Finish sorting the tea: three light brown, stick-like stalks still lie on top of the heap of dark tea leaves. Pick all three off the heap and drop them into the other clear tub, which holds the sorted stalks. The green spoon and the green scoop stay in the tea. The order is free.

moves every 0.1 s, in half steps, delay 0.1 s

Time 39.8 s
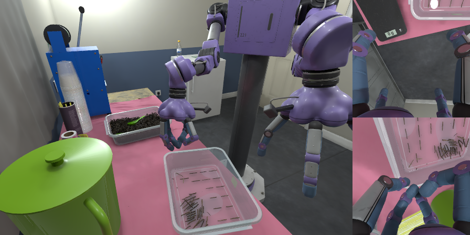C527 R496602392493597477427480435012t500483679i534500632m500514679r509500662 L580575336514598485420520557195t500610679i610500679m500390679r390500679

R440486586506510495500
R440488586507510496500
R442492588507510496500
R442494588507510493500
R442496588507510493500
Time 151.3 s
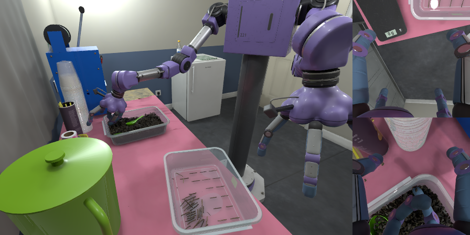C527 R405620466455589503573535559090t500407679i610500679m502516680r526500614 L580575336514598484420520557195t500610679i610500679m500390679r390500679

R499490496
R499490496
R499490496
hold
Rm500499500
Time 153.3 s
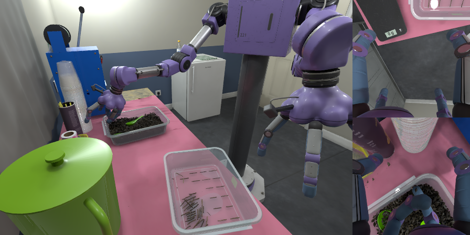C527 R405615464455589503573535559090t500407679i610500679m502516680r526500614 L580575336514598484420520557195t500610679i610500679m500390679r390500679

R503500495
R503502495
R502502493
hold
hold
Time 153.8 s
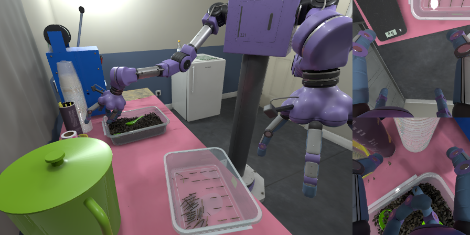C527 R406615462455589503573535559090t500407679i610500679m502516680r526500614 L580575336514598484420520557195t500610679i610500679m500390679r390500679

hold
hold
R499496499
R500494497
R500492494
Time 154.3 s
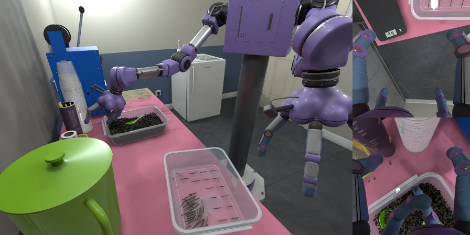C527 R406614462455589503573535559090t500407679i610500679m502516680r526500614 L580575336514598484420520557195t500610679i610500679m500390679r390500679

R500492494
R500492494
R502492496
R500496497
hold
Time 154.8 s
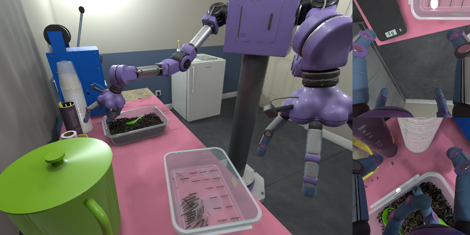C527 R406612461455589503573535559089t500407679i610500679m502515680r526500614 L580575336514598484420520557195t500610679i610500679m500390679r390500679

hold
hold
R510500499
R520500498
R521502497
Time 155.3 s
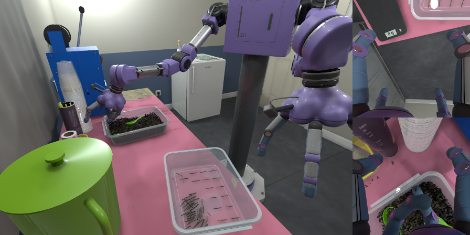C527 R407612461455589503573535559089t500407679i610500679m502515680r526500614 L580575336514598484420520557195t500610679i610500679m500390679r390500679

R517502495
R511502498
hold
hold
hold
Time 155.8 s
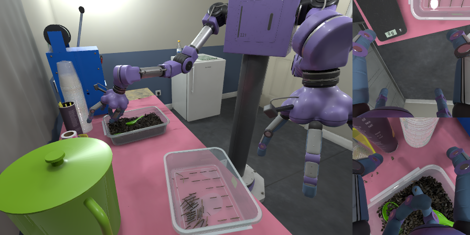C527 R410613460455589503573535559089t500407679i610500679m502515680r526500614 L580575336514598484420520557195t500610679i610500679m500390679r390500679

R496510501
R493520504
R491524502
R493520501
R493512498
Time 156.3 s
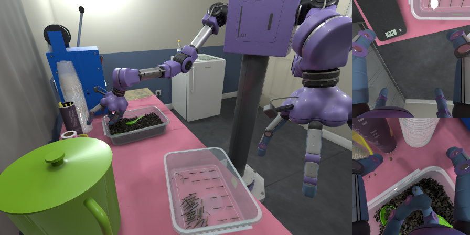C527 R409616460455589503573535559089t500407679i610500679m502515680r526500614 L580575336514598484420520557195t500610679i610500679m500390679r390500679

R493506498
R493500498
R496500498
hold
hold
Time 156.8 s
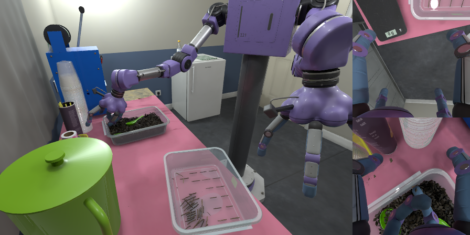C527 R407618460455589503573535559090t500407679i610500679m501516680r526500614 L580575336514598484420520557195t500610679i610500679m500390679r390500679

hold
R499500501
R497498503
R497496503
R497494500m501500500
